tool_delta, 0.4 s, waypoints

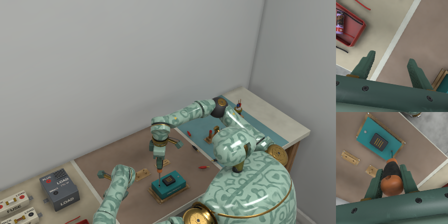R -8 1160 1135, 0 100 1, -8 0 -100, 33. L -201 1242 994, -27 94 21, 60 -1 80, 66. Base. Camera 1373, 1 61 79, 100 -2 0

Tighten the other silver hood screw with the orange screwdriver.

R499500504500501609467 L500500500 B500500500
